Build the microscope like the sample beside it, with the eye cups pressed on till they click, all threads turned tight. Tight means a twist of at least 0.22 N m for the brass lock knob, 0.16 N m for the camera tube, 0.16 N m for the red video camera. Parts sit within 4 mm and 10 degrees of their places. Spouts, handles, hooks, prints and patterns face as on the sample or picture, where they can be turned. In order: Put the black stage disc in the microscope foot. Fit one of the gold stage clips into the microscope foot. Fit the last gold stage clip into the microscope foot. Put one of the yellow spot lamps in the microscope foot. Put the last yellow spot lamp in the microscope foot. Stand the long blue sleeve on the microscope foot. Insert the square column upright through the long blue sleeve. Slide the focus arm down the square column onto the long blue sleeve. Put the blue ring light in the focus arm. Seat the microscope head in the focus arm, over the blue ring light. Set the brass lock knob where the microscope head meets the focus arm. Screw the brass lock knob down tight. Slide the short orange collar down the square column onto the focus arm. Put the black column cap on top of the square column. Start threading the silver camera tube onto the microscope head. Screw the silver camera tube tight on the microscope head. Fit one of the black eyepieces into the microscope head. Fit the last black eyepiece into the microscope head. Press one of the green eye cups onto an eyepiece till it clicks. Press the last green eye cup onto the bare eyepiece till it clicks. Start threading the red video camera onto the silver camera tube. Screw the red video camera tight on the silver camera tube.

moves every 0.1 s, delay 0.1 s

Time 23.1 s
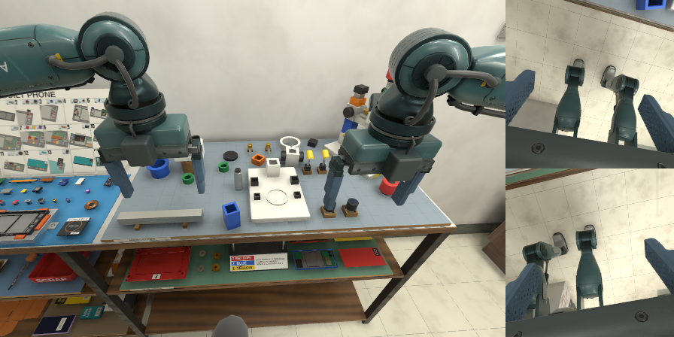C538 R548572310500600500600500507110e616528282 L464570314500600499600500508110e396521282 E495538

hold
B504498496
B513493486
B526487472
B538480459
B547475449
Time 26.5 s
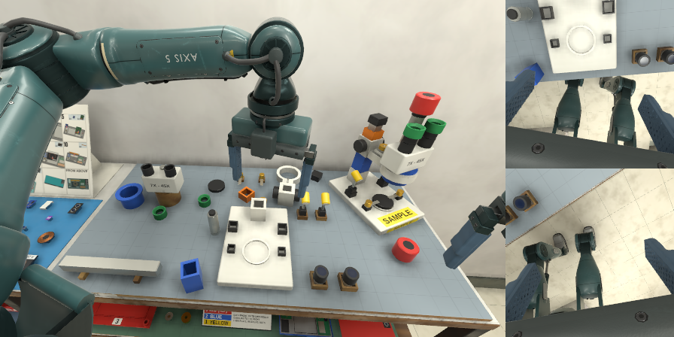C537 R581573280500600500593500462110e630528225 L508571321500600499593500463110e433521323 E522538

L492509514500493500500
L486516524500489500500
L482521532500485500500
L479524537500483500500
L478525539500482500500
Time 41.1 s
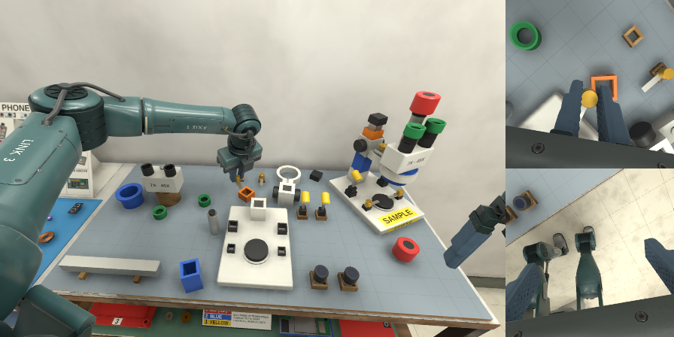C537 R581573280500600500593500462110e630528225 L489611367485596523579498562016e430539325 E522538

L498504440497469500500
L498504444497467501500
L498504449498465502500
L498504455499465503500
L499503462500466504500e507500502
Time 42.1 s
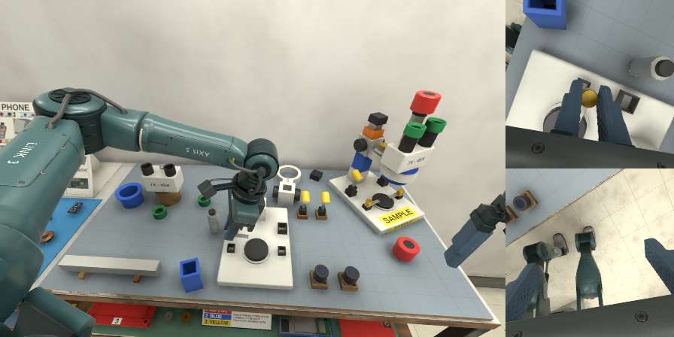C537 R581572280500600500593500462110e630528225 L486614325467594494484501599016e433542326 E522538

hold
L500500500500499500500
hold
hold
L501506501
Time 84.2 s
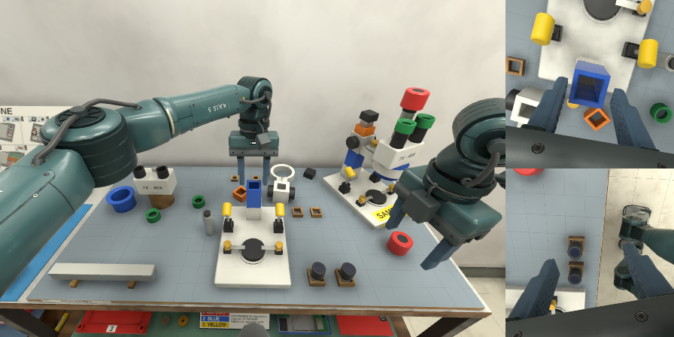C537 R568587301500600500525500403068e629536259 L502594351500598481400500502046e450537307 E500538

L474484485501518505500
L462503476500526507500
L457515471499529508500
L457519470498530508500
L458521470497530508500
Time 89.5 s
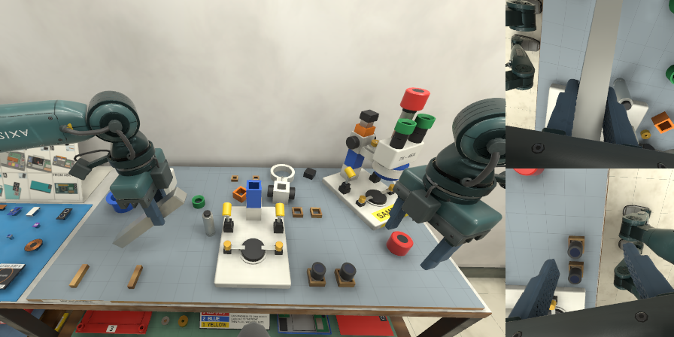C537 R568587301500600500525500403068e629536259 L459588323518598499502501600025e387531281 E500538

L539455516500500471500
L539455516500500472500e504503505
L539455515499500473500e506503507
L535457514500500475500e507505508
L529463513500500478500e507506508
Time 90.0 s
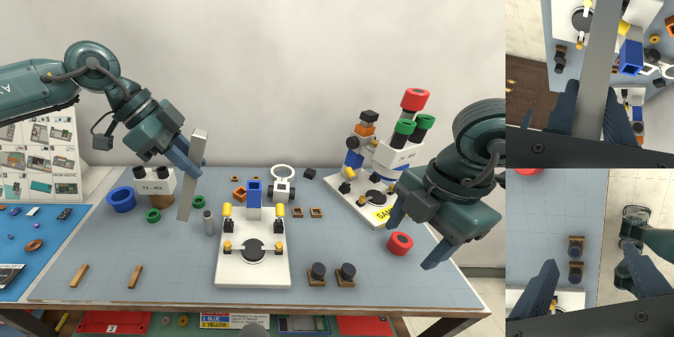C537 R568587301500600500525500403068e629536259 L480564331565576498502501600025e389534284 E500538

L521472509500500483500
L514482506500500489500
L507492503500500495500
hold
hold
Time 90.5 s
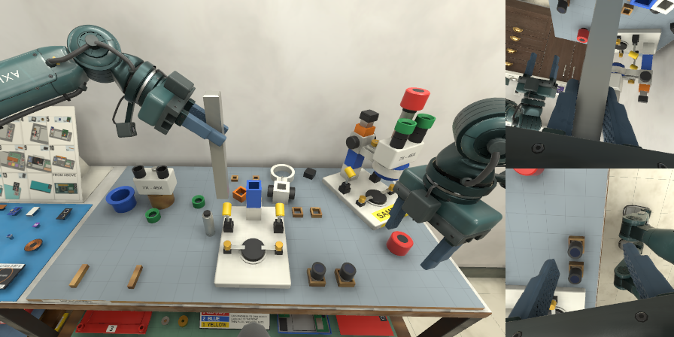C537 R568587302500600500525500403068e629536259 L489554335580560498502501600025e391536286 E500538

hold
hold
L506501505
L513502512
L519503518
L522503522
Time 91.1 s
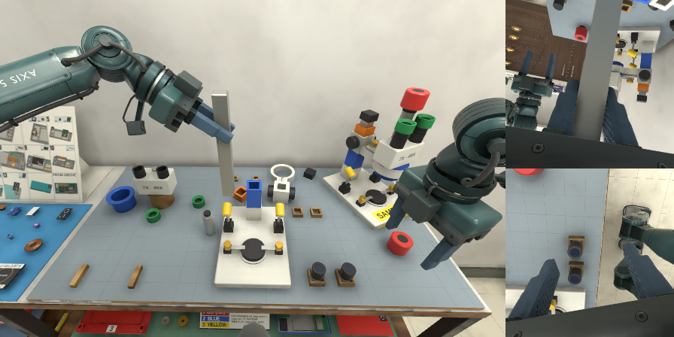C537 R568587301500600500525500403068e629536259 L493555339580560498502501600025e396536290 E500538

L523503523
L523504523
L520506520
L516509516
L510511510
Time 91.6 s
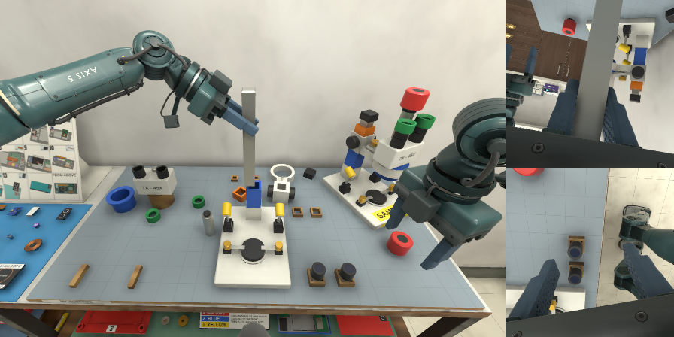C537 R568587301500600500525500403068e629536259 L504558350580560498502501600025e409537299 E500538

L504511504
L500510501
L499510499
L499512499
L499513500
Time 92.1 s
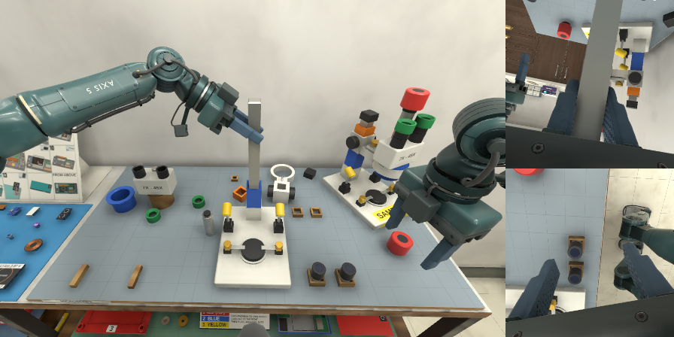C537 R568587301500600500525500403068e629536259 L505565351580560498502501600025e409540299 E500538

L500514500
L500515500500500501500
L500514500
L500514500
L500514499
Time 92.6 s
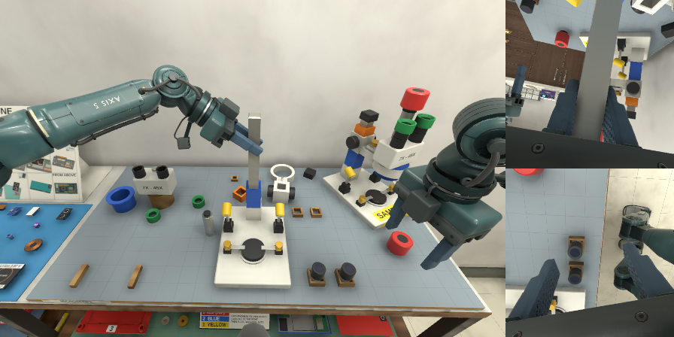C537 R568587301500600500525500403068e629536259 L506572352579561498502501600025e409544299 E500538

L499515499
L499514500
L499515500e500504500
L500514500
L500516499
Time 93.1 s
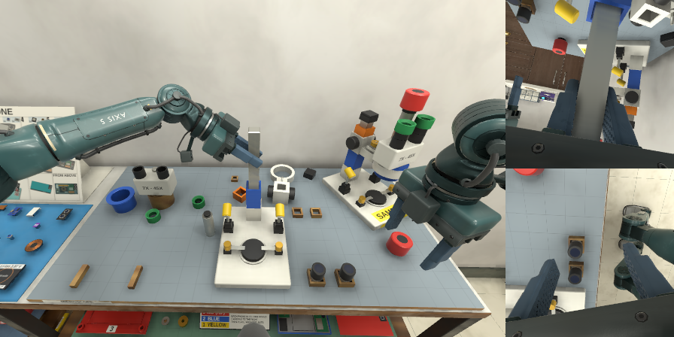C537 R568588302500600500525500403068e629536259 L505581351580560498502501600025e409548299 E500538

L500515500
L500514500
L499514500
L499513499
L499511499
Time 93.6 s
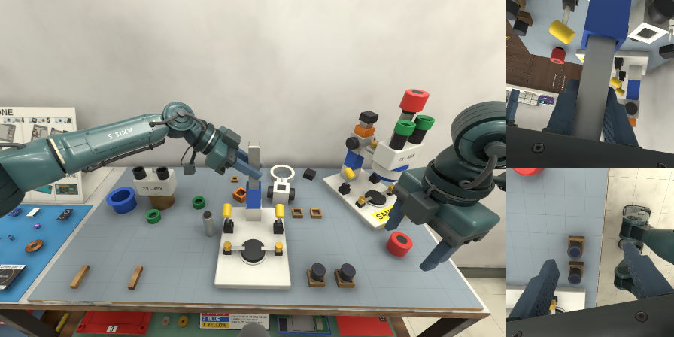C537 R568588301500600500525500403068e629536259 L505589351580561498502501600025e409552299 E500538

L500508500
L500505500
hold
hold
L500500500
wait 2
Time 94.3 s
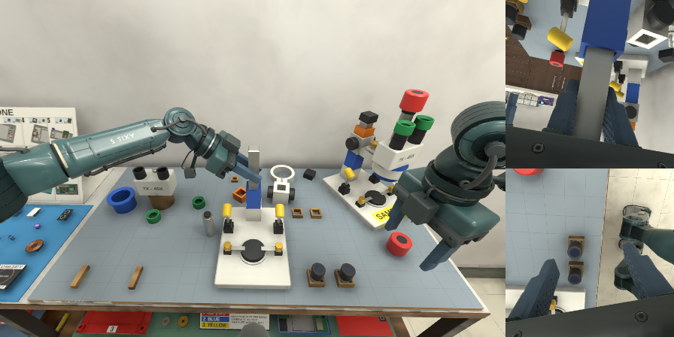C537 R568588302500600500525500403068e629536259 L505591352580561498502501600025e409553299 E500538

hold
L500499500
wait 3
L500500500500500500510
L500500500500500500508
hold
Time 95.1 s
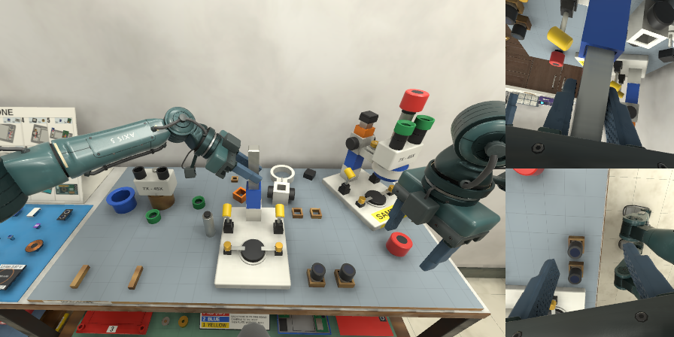C537 R568588302500600500525500403068e629536259 L505591352580561498502501600033e410553299 E500538

hold
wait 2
R495502508501501501500 L493497499
R490504517501503501500 L484492499500500501500
R482507529500505502500 L473484500501500502500
R476510538500506503500 L466477501501501503540
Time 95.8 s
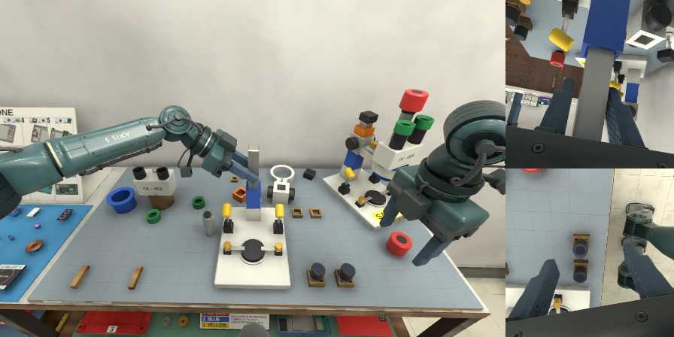C537 R565589306499600501523501403068e626536265 L501588351579561498502501600033e405551297 E500538

R472512544500507503500 L461474501501501504540
R471513546500507503500 L459476501501501505540
R471512547501507503500e470501536 L456481502501501507540
R471512547501507504500e469502533 L452485504501502509540
R471512547501507504500e467504531 L449492505502502511538
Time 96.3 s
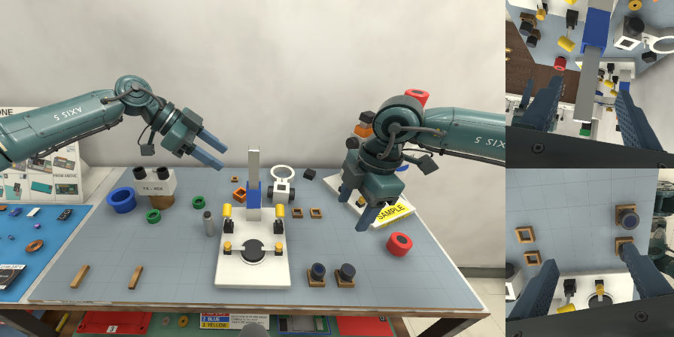C537 R551595330493600501510502401068e611537285 L479576352573569499503498600065e396543291 E500538

R471512547500508504500 L447499506502502512500
R471512547500508503500 L446508507502503514500
R471512547501507503500 L445513509503504516500
R471513547501507504500 L445518510503504518500e498491497
R472512546500507504500 L446521510503504518500
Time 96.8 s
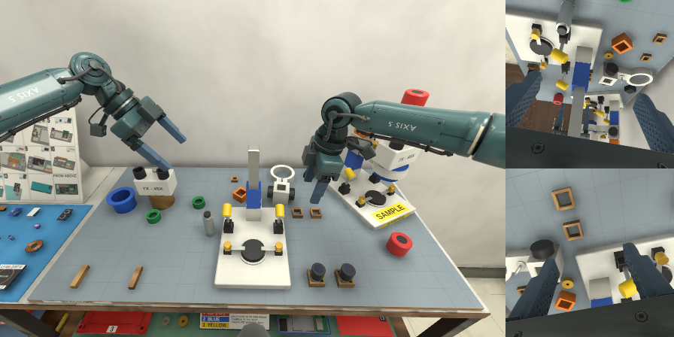C537 R536602355487599502497501400068e590542300 L450579356553585499510495599098e392539288 E500538

R475512542500507503500 L446521509502504518500
R478512536500506502500 L445522509502504518500
R485512524501504502500 L446521510502504518500
R492511513 L446521510502504518500
R498508506 L448523509501504518500
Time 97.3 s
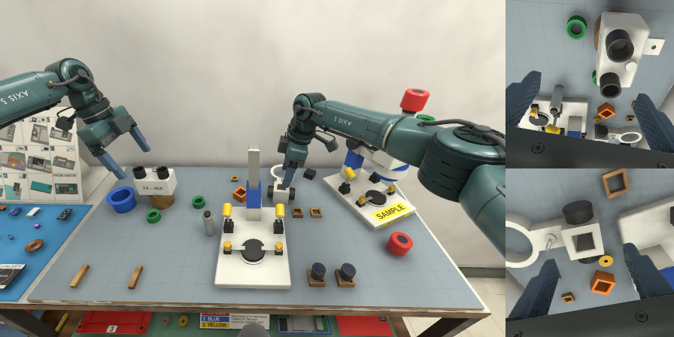C537 R525608373483598502487500401068e569548306 L421590361523597500519496598098e393538288 E500538

L452527508501504516500
R500500500500500500500 L462532507501504512500
L475534505501502508500
L488528503500501505500
L495519502
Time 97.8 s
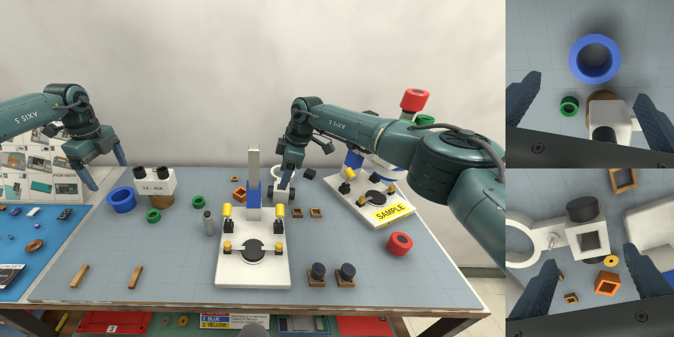C537 R524609374482598503487500401068e568548306 L401606365501600500525500597098e395543290 E500538

L499509501
hold
hold
hold
R500509500500501500500
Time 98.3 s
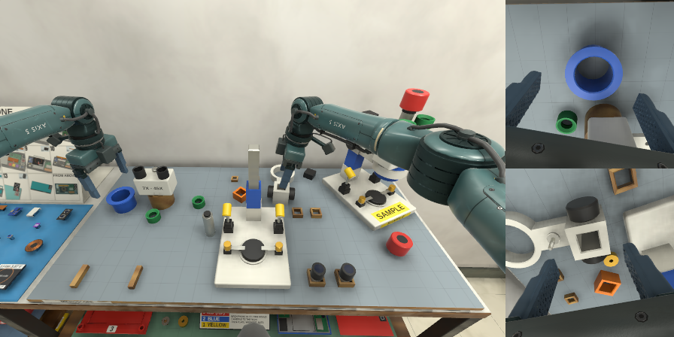C537 R524609374482598503487500401068e568548306 L401610365500600500526500597098e396544291 E500538

R500518500500502499500
R499525500
R497525501500501500500
R498521501
R498513500
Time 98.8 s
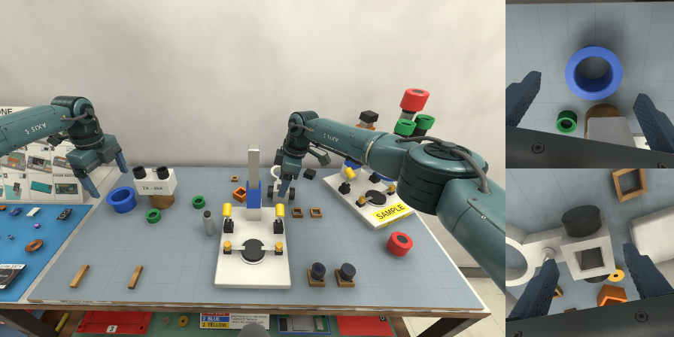C537 R524620374483598503484500401068e564554306 L401609365500600500526500597098e396544291 E500538

R499507500
hold
R500500500
R500499500500500500469
hold
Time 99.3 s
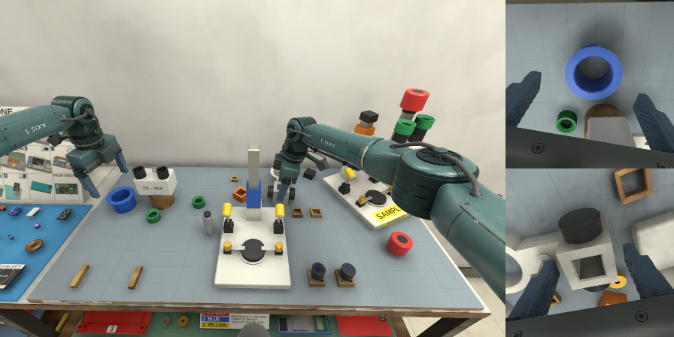C537 R523622374483598503484500401064e564555306 L401609365500600500526500597098e396544291 E500538

hold
hold
hold
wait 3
R500491500500501500500
R500480500500503499500
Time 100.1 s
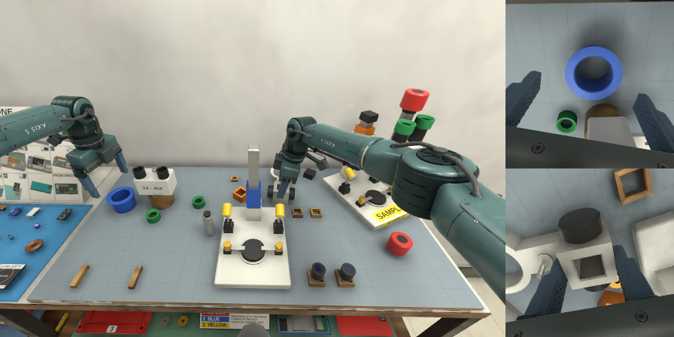C537 R523622374483599503484500401047e564554306 L401609365500600500526500597098e396544291 E500538

R500466501500504499500
R500458501500505500500
R500453501499507500500
R499454499499508499500
R498455498499510499500
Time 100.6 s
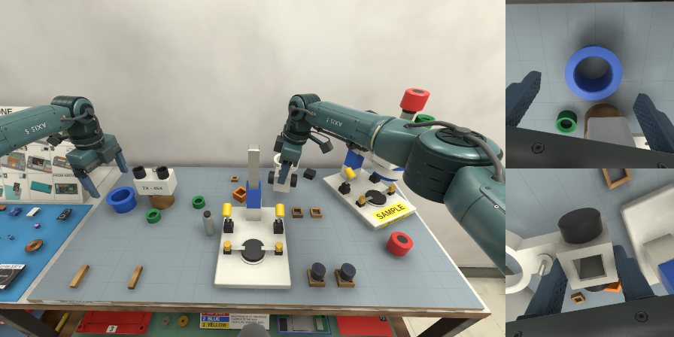C537 R524603374484599502474498403047e566544306 L401609365500600500526500597098e396544291 E500538

R498454498499512499500
R497453497498515499500
R495453496498518498500
R493453494498522498500
R493454492498526497500
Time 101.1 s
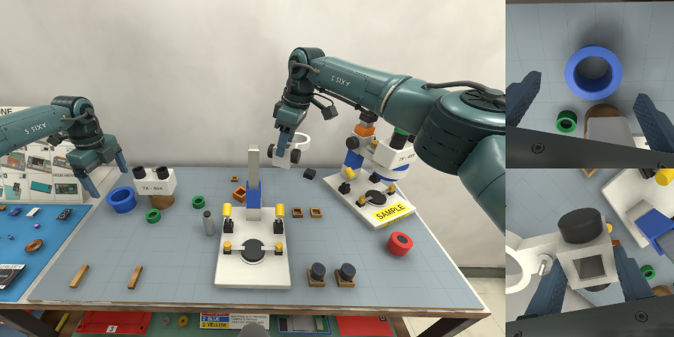C537 R522579372487599502449495414047e564531305 L401610365500600500526500597098e396544291 E500538

R492457491497530497500
R490462490497532497500
R489468489498533497500
R489474488498533496500
R489479488498533496500e488483494
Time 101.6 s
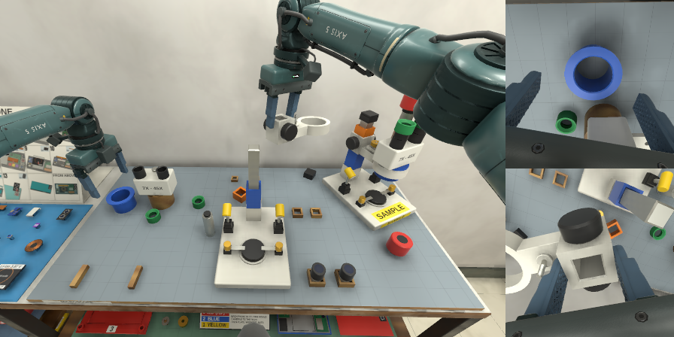C537 R517560367494600502410495457047e557521303 L401610365500600500526500597098e396544291 E500538

R488482488499533496500
R488485487500534496500
R488488487500534496500
R489490488500533496500
R488492487500534497500
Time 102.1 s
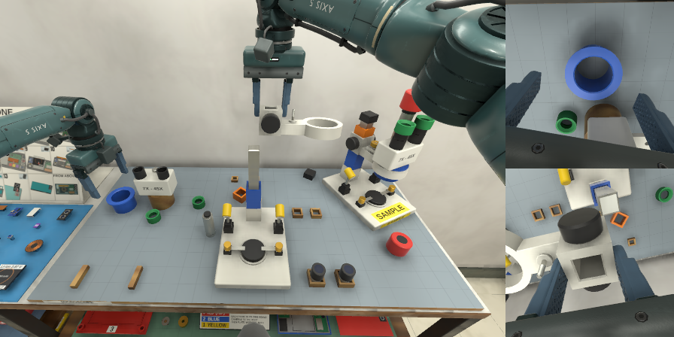C537 R510552360501600502401501517047e552515301 L401610365500600500526500597098e396544291 E500538

R488493486501534497500
R489492487501533496500
R488492487501533495500
R488492487502533496500
R488492486503533496500
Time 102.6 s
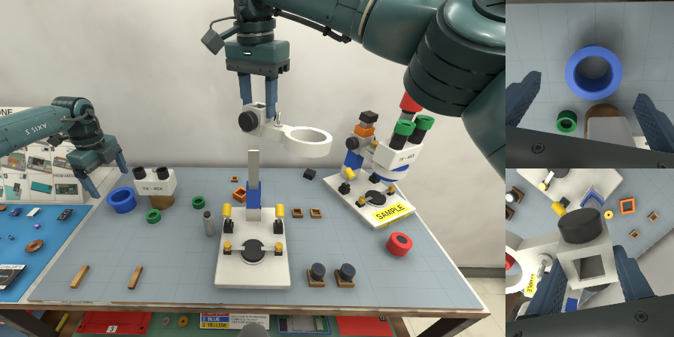C537 R504549354508600501430505571047e547511298 L401610365500600500526500597098e396544291 E500538

R489492486503533496500
R488493487503533496500
R488496487503533496500
R490504488503530496500
R492511490503524497500
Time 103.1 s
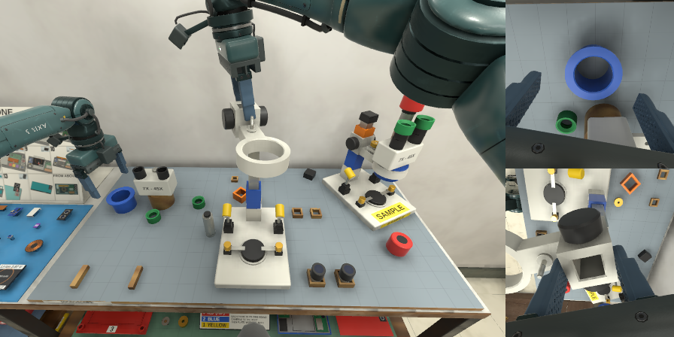C537 R498547347515599500484502599047e542509296 L401610365500600500526500597098e396544291 E500538

R495515493501515498500
R498514497500506499500
R499508499
hold
hold
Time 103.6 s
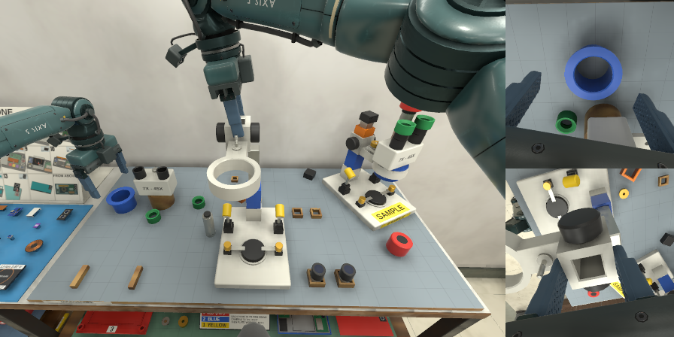C537 R496554345518598500502499600047e542510297 L401610365500600500526500597098e396544291 E500538

R500498499499501500500
hold
R504499502
R510500508
R516503515499500501500
